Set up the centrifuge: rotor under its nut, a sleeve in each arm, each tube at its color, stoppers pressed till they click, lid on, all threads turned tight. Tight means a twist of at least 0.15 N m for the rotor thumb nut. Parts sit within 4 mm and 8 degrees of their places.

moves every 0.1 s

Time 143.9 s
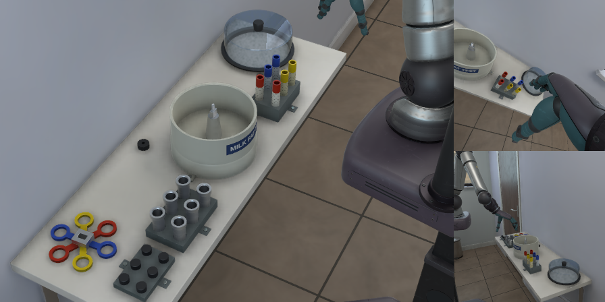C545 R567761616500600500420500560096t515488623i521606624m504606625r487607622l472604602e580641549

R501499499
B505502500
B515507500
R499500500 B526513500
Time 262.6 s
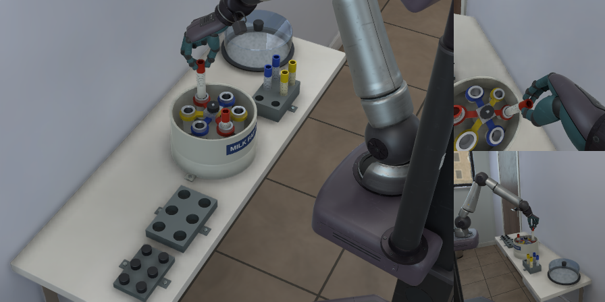C545 R483785606497600501400497499013t514534624i524561625m506561625r490543556l478542551e552684548

R500534499
R500542500
R500539499
R501530500
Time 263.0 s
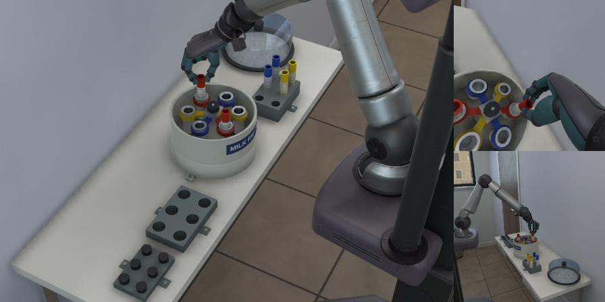C545 R482797606497600501400497499013t514534624i524561625m506561625r490543556l478542551e550688554

R501517499
hold
hold
hold
hold
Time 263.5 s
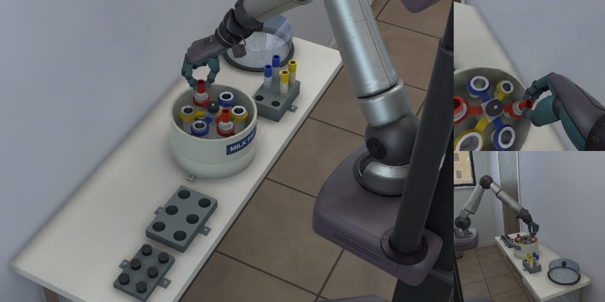C545 R482800606497600501400497499013t514534624i524561625m506561625r490543556l478542551e549689556

hold
Rt500508498i499496499m500495498
R501497500t500503499i500499499m500498499
R501491500t500499500i500501500m500501500
R501482501t500497500i500503500m500503500
R504469502t500495500i500505500m500505500
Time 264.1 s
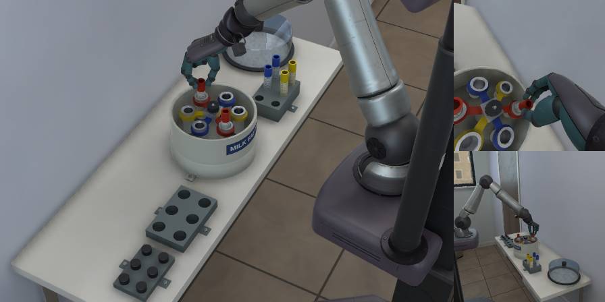C545 R482798606497600501400497499017t514532624i524563625m506563625r490543556l478542551e549689555

R508460505500501500500t500493500i500507500m500507500r500498503l501498502
R516464512t501495500i500504500m500504500r501497504l501498505
R525477519499501499500r500498507l501498505
R536495528499501499500l500499502e511501512
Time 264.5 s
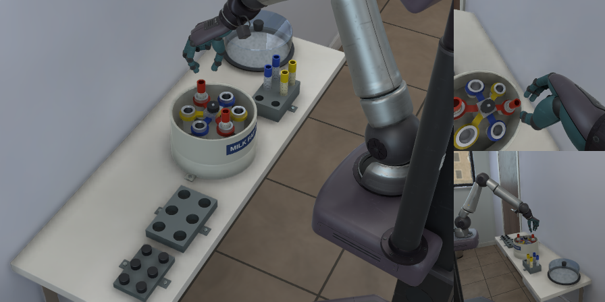C545 R486787609497600501400497500028t515525624i524569625m506569625r490540561l479539555e552685551

R544509535499502499500r500500504l500500502
R550517539l500500502
R552521540500502499500r500500502
R553522540500502499500l500500502
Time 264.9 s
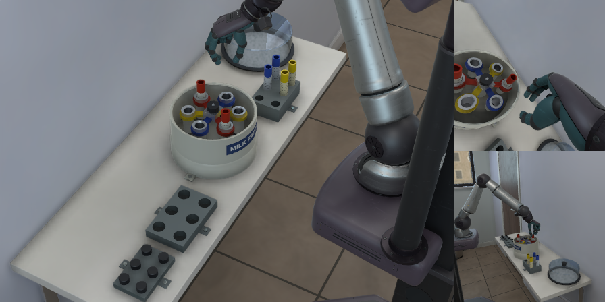C545 R500791620498600501400498502029t515525624i524569625m506569625r490540565l478539558e555688558

R553522540
R553522540500502499500e512518534
R551522539l501500501
R544524534500502499500
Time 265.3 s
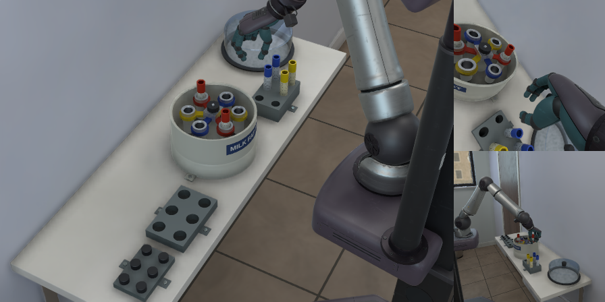C545 R516798633499600500400499504029t515525624i524569625m506569625r490540566l478539559e558693567

R535525526
R523523517
R513519509500501500500
hold
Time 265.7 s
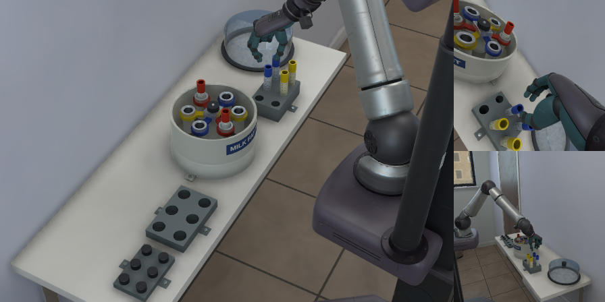C545 R525806640500600500400500505029t515525624i524569625m506569625r490540566l479539560e560698575

R502506500
hold
hold
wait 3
R500499498
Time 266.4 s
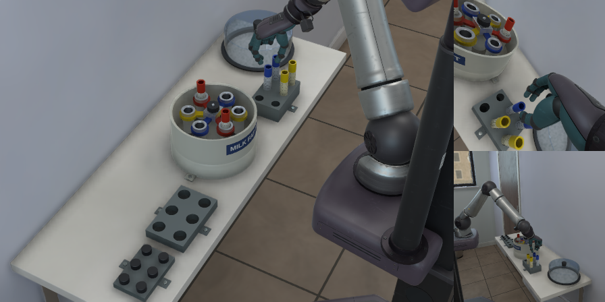C545 R526807640500600500400500505029t515525624i524569625m506569625r490540566l479539560e560699576

R499499498
hold
hold
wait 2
R501503499
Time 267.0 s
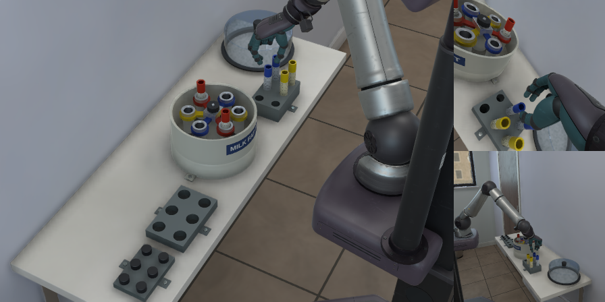C545 R525807640500600500400500505029t515525624i524569625m506569625r490540566l479539560e560699576

R501508499
R501514499
R501517499
R501515499
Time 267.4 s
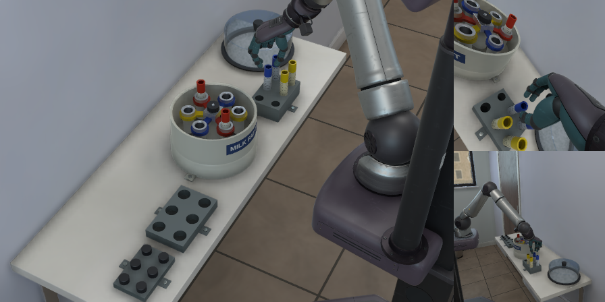C545 R525811640500600500400500505029t515525624i524569625m506569625r490540566l479539560e560701577

R501511499t500505500i500496500m500495500
R501507499
R501506499i500496500m501495500
Rt500504500i500496500m501495500
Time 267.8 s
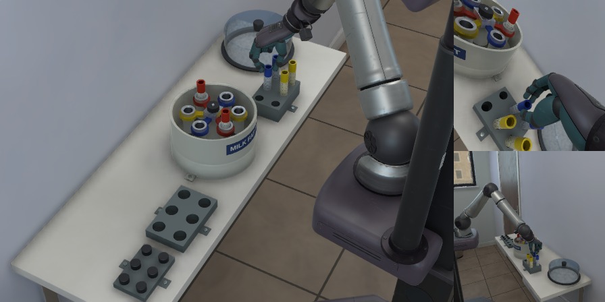C545 R525814640500600500400500505020t515530624i524565625m506564625r490540566l479539560e560702579

Rt500504500i500496500m500495500
R500500499t500501500i500496500m500495500
Rt500499500i500496501m500500499
Ri500495500m500501499
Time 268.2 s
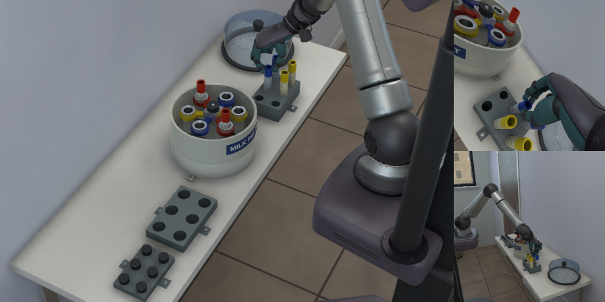C545 R525815640500600500400500505016t515530625i524561626m507560626r490540566l479539560e560702579

Rt500504499i499499499m500497499
R501498499t501511497i499498498m499494498r500500498l500500498
R501492499m500495499r500500497
R501481499t501511497i499496499m500495498r500500497l501500497
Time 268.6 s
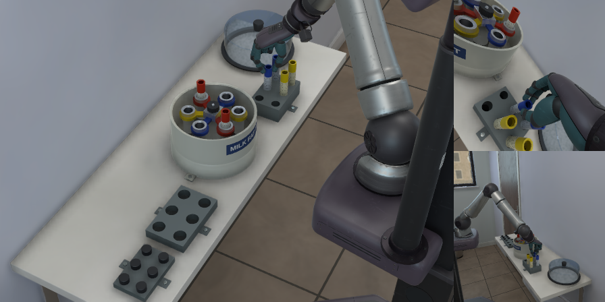C545 R525814640500600500400500505014t515532624i524561625m506560625r490540564l479539558e560702579

R500463499t501511497i499495499m500494498r500500497e504483484
R499448498t501512497i499494498m499493497r500500497l501501497e505477477
R495436493r500500497
R490433486r500500497l500500498
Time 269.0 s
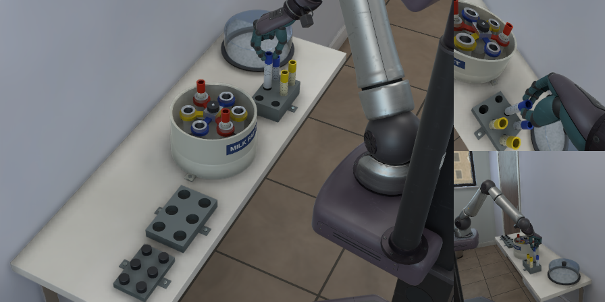C545 R525801640500600500400500506013t515532624i524560625m506559625r490540561l479540555e561696573

R481437475t500512497r500501497l500500498
R474446465
R466459455
R461470449r500501498l500501499
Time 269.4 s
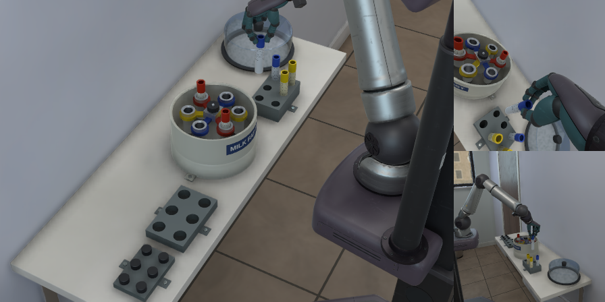C545 R518783631500600500400500506013t515532624i524560625m506559625r490541558l479540553e561687559

R457480445
R457487444e502484464
R460494448r499501499l500501499
R467500456
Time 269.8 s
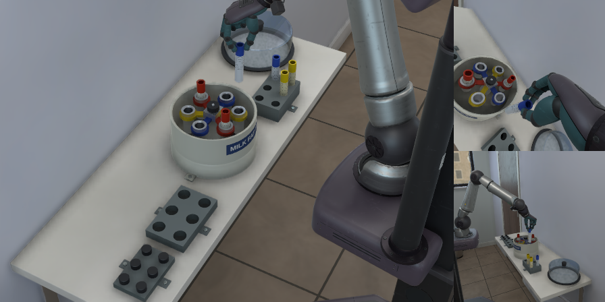C545 R504778614500600500400500506013t515532624i524560625m506559625r490542556l478541552e561681547

R476505468
R485508480
R493507490
hold
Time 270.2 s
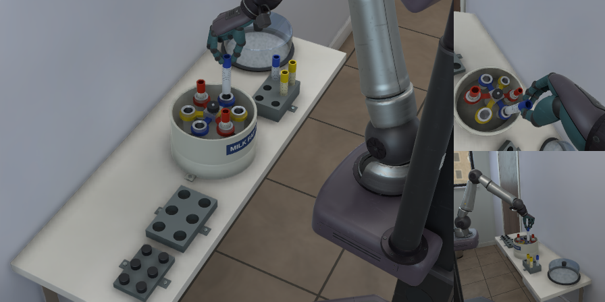C545 R498780606500600500400500506013t515532624i524560625m506559625r490542556l478542551e560680543

hold
hold
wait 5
R501501501501500499500
R500503501503500498500
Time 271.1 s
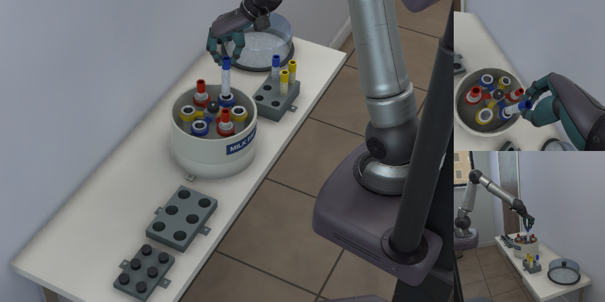C545 R498781606500600500400500505013t515532624i524560625m506559625r490542556l478542551e560680543

R500504500
R500504500
R501505499
R501507500
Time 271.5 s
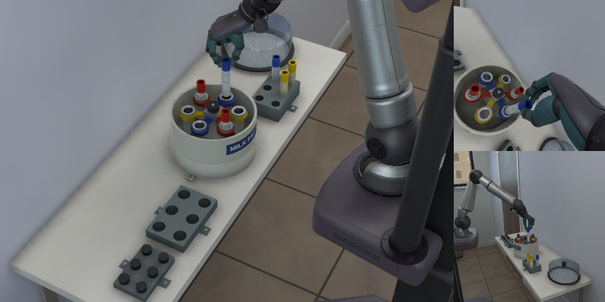C545 R498782606502600502400502505013t515532624i524560625m506559625r490542556l478542551e559680543

R501514500
R501522500
R500534500
R500542500
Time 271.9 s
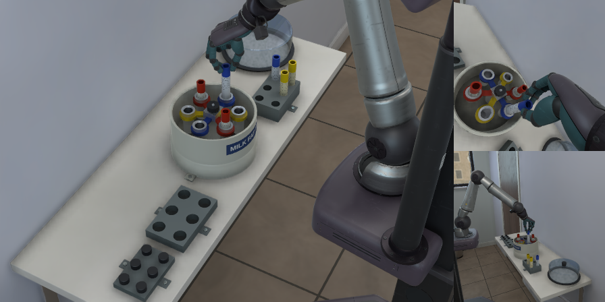C545 R497788606502600503400502505013t515532624i524560625m506559625r490542556l478542551e558682546

R500539500
R500530500
R501517500
R501508499
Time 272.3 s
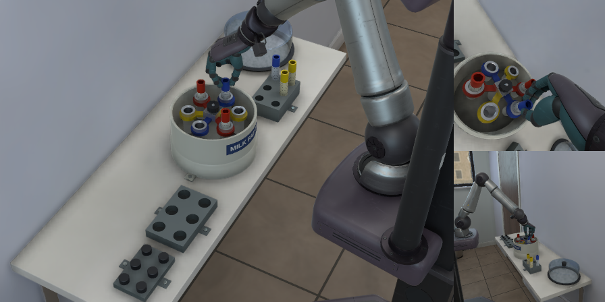C545 R497799606502600502400502506013t515532624i524560625m506559625r490542556l478542551e554685552

hold
hold
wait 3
R501499500t500506498i500498499m500496498
R501497500t501500500i500500501m500499500
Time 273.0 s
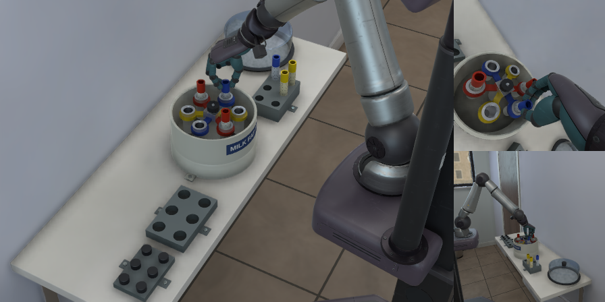C545 R497800606502600503400502506014t515531624i524560625m506559625r490542556l478542551e554685552

R501491500t500498500i500502500m500502500
R502483500500501500500t500496500i500504500m500504500
R506471503500502500500t500494500i500508500m500509500r500499502l500499501e511490486
R511464507500504500500i500506500r501497503l500500503
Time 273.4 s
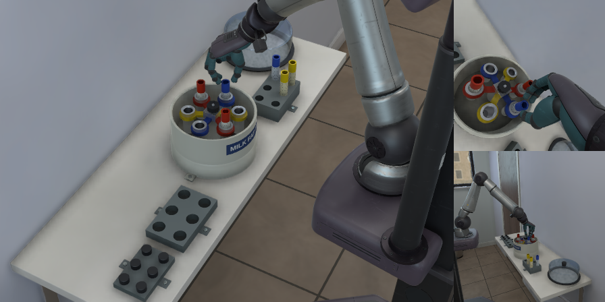C545 R498794607502600502400502507026t515526625i524566625m506566625r490541557l478541552e555684550

R522471515499505501500t500498500m500504500r500499506l500499503
R533486523499506501500r500500504l501497504
R543503530499507501500r500500503l501498505
R549514535499507500500r500500502
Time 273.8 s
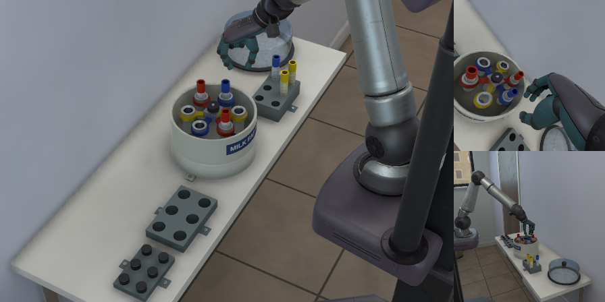C545 R507790614501600502401501513028t515525625i524568625m506568625r490540562l478539557e559682549

R554520538499508500500r500500502
R555522539499507501500r500500502l500500502
R556524539500508501500r500500502e512515534
R554524537500507501500r500500502
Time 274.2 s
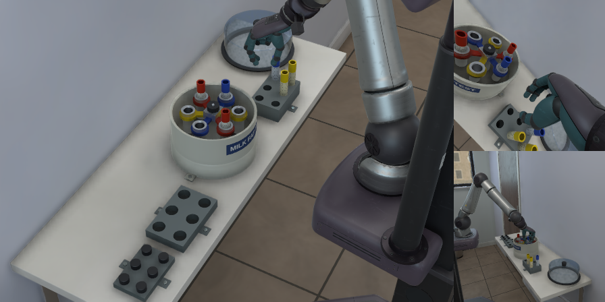C545 R524797626501600500402500521028t515525625i524568625m506568625r490540565l478539560e561686558

R547525532500507501500
R538526525499506501500
R525524516
R514519509500503500500
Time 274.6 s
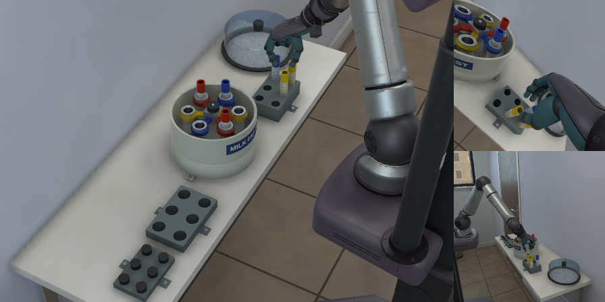C545 R535805634499600499404500527028t515525625i524568625m506568625r490540566l478539560e565691567

R506512503
hold
hold
hold
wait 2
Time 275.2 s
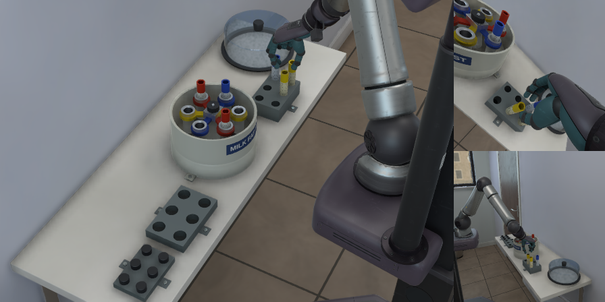C545 R536807635500600500404500528028t515525625i524568625m506568625r490540566l478539560e565692569

hold
hold
R500499499
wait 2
R500504499
R500508498
R500514498
R501516498
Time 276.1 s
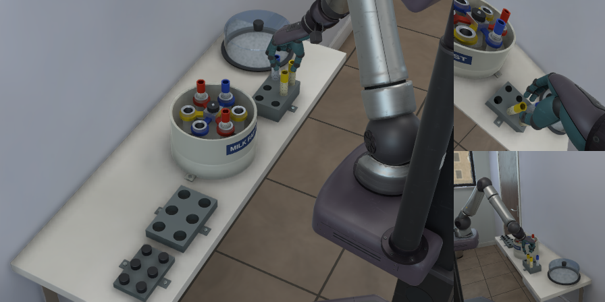C545 R536809634500600500404500528028t515525625i524568625m506568625r490540566l478539560e565693570

R501515499
R501512499t500506500i500496500m501495500
R501508499
R500506499t500506500i500496500m500495500
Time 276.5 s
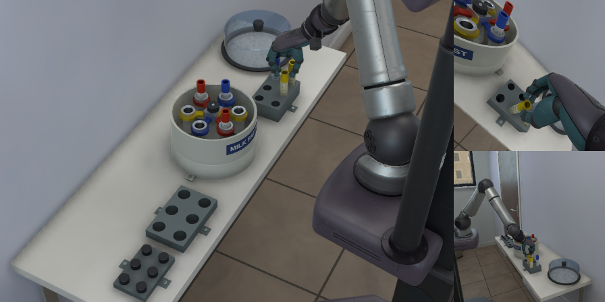C545 R536814634500600500404500528021t515529625i524565625m507565625r490540566l478539560e564695573

Rt500505500i500496500m500495500
Rt500505500i500496500m500495500
Rt500500499i500496500m500499500
Rt500507498i499498500m500498499l501500499
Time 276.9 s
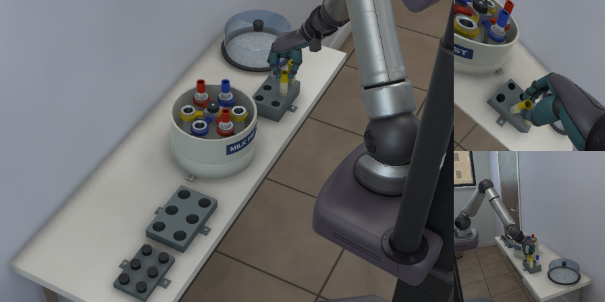C545 R536814634500600500404500528016t515531625i524561626m506561626r490540566l478539560e564696573

Rt501514495i499496498m499495497r500500497l501500497
Rt502517495i499495498m499494497
R501499499t501512496i499495498m500495498r500500497l501500497
R501492499t501511497r500500497l501501497
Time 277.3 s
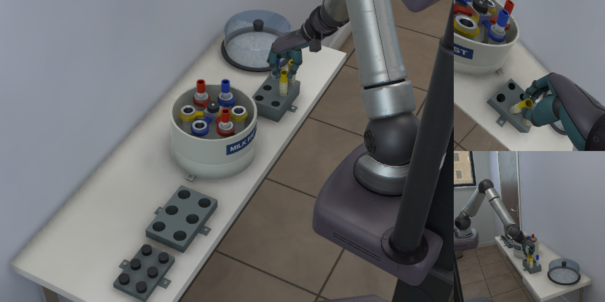C545 R536815634500600500404500528013t515534624i524562625m506561625r490540562l479539556e564696574

R501483499
R500466499r500500497l500500498
R500451498500499500500r500501497l500500498
R497440494500497500500e504475465
